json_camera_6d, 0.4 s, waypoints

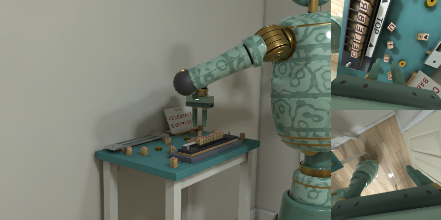R 728 -249 2025, 0 98 17, 78 -10 62, 110. L 146 58 1734, 0 99 16, -85 -9 52, 30. Base. Camera 438, 1 -99 -17
{"right": {"position": [0.728, -0.249, 2.025], "rotation": [-0.625, -0.138, 0.768, 0.781, -0.105, 0.616], "gripper": 0.110}, "left": {"position": [0.146, 0.058, 1.734], "rotation": [-0.523, 0.138, -0.841, -0.852, -0.088, 0.515], "gripper": 0.030}, "base": [0.000, 0.000, 0.000]}

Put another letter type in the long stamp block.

{"right": {"position": [0.728, -0.249, 2.025], "rotation": [-0.625, -0.138, 0.768, 0.781, -0.104, 0.616], "gripper": 0.110}, "left": {"position": [0.146, 0.113, 1.753], "rotation": [-0.518, 0.141, -0.844, -0.855, -0.095, 0.510], "gripper": 0.030}, "base": [0.000, 0.000, 0.000]}
